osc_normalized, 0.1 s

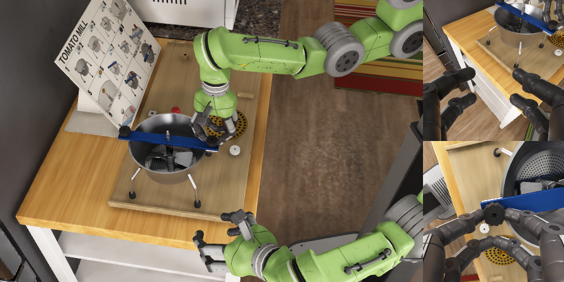R 481 -124 177, 0 0 -100, 87 -49 0, 21, tips 18 -17 146, 18 20 147, -18 5 142, -18 -5 142. L 535 167 222, 38 -72 -58, -88 -47 0, 44, tips 18 30 146, 18 -30 146, -18 -30 146, -18 30 146. Base. Camera 629 595 1003, -12 -64 -76, -98 19 0

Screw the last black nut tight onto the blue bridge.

[-0.009, 0.017, -0.005, 0.000, -0.001, -0.337, 0.90, 0.000, 0.000, 0.000, 0.000, 0.000, 0.000, 0.000, 0.000, 0.000, 0.000, 0.000, 0.000, 0.000, 0.000, 0.000, 0.000, 0.000, 0.000, 0.29, 0.000, 0.000, 0.000, 0.000, 0.000, 0.000, 0.000, 0.000, 0.000, 0.000, 0.000, 0.000, 0.000, 0.000, 0.000]
